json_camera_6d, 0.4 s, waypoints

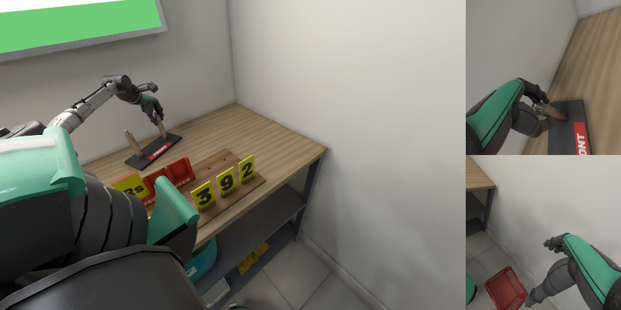R 346 158 -93, 10 76 65, 61 -56 56, 96, tips 15 -12 123, 21 106 124, 4 106 125, -13 107 122, -28 104 102. L -324 -150 774, 10 75 65, -7 66 -75, 25, tips 16 -27 124, 24 -68 126, 5 -66 124, -10 -43 56, -22 -42 50. Base. Head 48 36. Camera 479, -10 -75 -65
{"right": {"position": [0.346, 0.158, -0.093], "rotation": [-0.786, -0.342, 0.516, 0.611, -0.559, 0.560], "gripper": 0.096, "thumb": [0.015, -0.012, 0.123], "index": [0.021, 0.106, 0.124], "middle": [0.004, 0.106, 0.125], "ring": [-0.013, 0.107, 0.122], "little": [-0.028, 0.104, 0.102]}, "left": {"position": [-0.324, -0.150, 0.774], "rotation": [0.993, -0.027, -0.119, -0.072, 0.660, -0.747], "gripper": 0.025, "thumb": [0.016, -0.027, 0.124], "index": [0.024, -0.068, 0.126], "middle": [0.005, -0.066, 0.124], "ring": [-0.010, -0.043, 0.056], "little": [-0.022, -0.042, 0.050]}, "base": [0.000, 0.000, 0.000], "head": [0.836, 0.627]}

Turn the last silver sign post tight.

{"right": {"position": [0.346, 0.159, -0.093], "rotation": [-0.786, -0.342, 0.516, 0.611, -0.559, 0.560], "gripper": 0.096, "thumb": [0.015, -0.012, 0.123], "index": [0.021, 0.106, 0.124], "middle": [0.004, 0.106, 0.125], "ring": [-0.013, 0.107, 0.122], "little": [-0.028, 0.104, 0.102]}, "left": {"position": [-0.322, -0.151, 0.774], "rotation": [0.759, -0.484, 0.436, 0.644, 0.454, -0.616], "gripper": 0.029, "thumb": [0.016, -0.024, 0.124], "index": [0.024, -0.069, 0.125], "middle": [0.006, -0.069, 0.125], "ring": [-0.010, -0.041, 0.062], "little": [-0.021, -0.039, 0.055]}, "base": [0.000, 0.000, 0.000], "head": [0.834, 0.625]}
